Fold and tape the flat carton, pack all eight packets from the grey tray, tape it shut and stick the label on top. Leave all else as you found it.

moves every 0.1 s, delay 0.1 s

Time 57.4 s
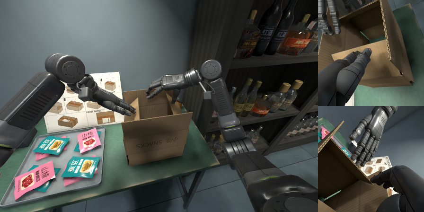C538 R505584370463589525407465488096t515489623i521601626m504606625r488607622l472602604e572603318 L456590340484598488422480440030t556396574i527357597m505345601r482355597l460378585e409570273 E473535

R493508497500498499500 L504506494498498502500m502500499
R489516495500496497500t502506502 L506511489496496504500m502499499
R486520494500496496500 L506514487495495505500m502500500
R486521495500496495500 L504514488495496505500m503501502e500500500
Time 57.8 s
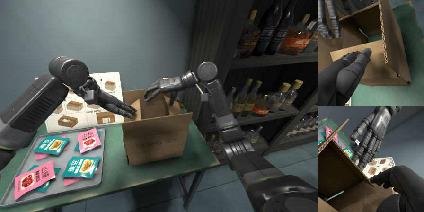C538 R502588369465590524407468485096t515490624i521601626m504606625r488607622l472602604e571603318 L458592338482597485426477437033t556396574i527357597m504341594r482355597l460378585e409571273 E473535

R487520496500498493500t503504502 L502513489496497505500m504505507e497495500
R489517497501500491500t502503501 L500510492496498504500m504505506e497494500
R490517498501502488500 L498508493496499504500m504507508
R492515500502503486500 L495506496496500503500m504507508
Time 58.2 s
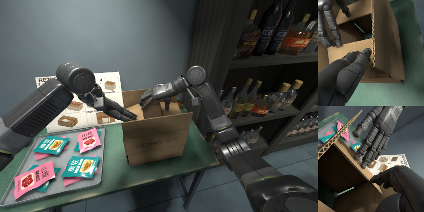C538 R498595368475594524404479483096t516489623i521602626m504606625r488607622l472602604e569604318 L459596335479596481430471435032t556396574i527357597m505341595r482355597l460378585e407570273 E473535

R493515500502504485500t501503501 L494504497497501503500
R493514500502504486500i500505499 L494504498497501502500m501504504
R495510500i500505498 Lm499504504
R498505500500501497500t501503501i500505498 L499500498499500501500m499504504
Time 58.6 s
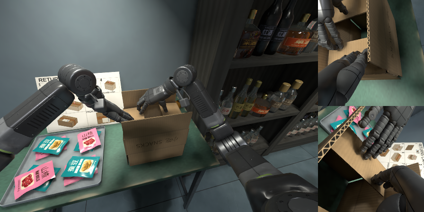C538 R496601368497596528401500488096t516489623i521605624m504606625r488607622l472602604e566600321 L457597334476594478430467436029t556396574i527357597m507348602r482355597l460378585e408570273 E473535

Rt501502501i500504499 Lm498501502
Ri501503499 Lm498500501
Ri501501500 Lm498501502
hold
